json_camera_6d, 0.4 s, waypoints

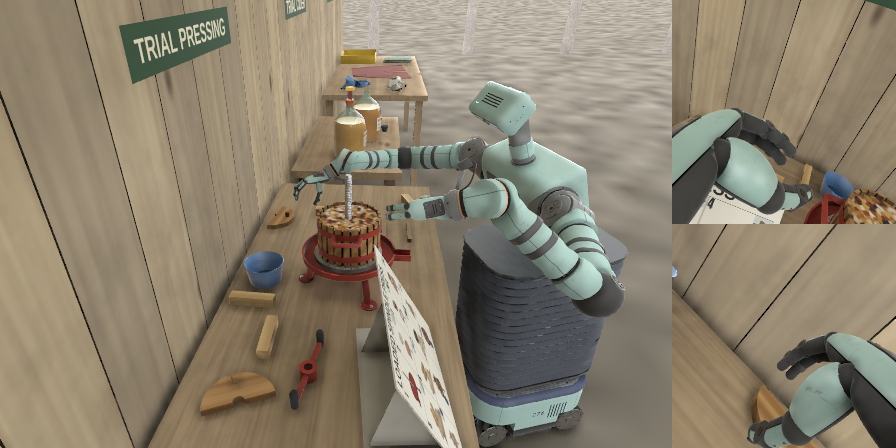R -107 -87 1596, -33 90 30, -93 -26 -25, 57, tips 12 5 104, 20 74 105, 5 74 105. L 138 -33 974, -47 1 88, 85 -27 45, 30, tips 13 -18 104, 20 -60 105, 5 -61 105. Base. Camera 816, -2 -87 -48
{"right": {"position": [-0.107, -0.087, 1.596], "rotation": [0.151, 0.360, -0.921, -0.931, -0.262, -0.255], "gripper": 0.057, "thumb": [0.012, 0.005, 0.104], "index": [0.020, 0.074, 0.105], "middle": [0.005, 0.074, 0.105]}, "left": {"position": [0.138, -0.033, 0.974], "rotation": [-0.245, -0.963, -0.115, 0.849, -0.270, 0.454], "gripper": 0.030, "thumb": [0.013, -0.018, 0.104], "index": [0.020, -0.060, 0.105], "middle": [0.005, -0.061, 0.105]}, "base": [0.000, 0.000, 0.000]}

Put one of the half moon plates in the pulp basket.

{"right": {"position": [-0.154, -0.121, 1.657], "rotation": [-0.239, 0.128, -0.963, -0.947, -0.249, 0.202], "gripper": 0.057, "thumb": [0.012, 0.005, 0.104], "index": [0.019, 0.075, 0.105], "middle": [0.006, 0.073, 0.105]}, "left": {"position": [0.138, -0.033, 0.974], "rotation": [-0.246, -0.963, -0.115, 0.849, -0.271, 0.454], "gripper": 0.030, "thumb": [0.012, -0.017, 0.104], "index": [0.020, -0.060, 0.105], "middle": [0.005, -0.061, 0.105]}, "base": [0.000, 0.000, 0.000]}
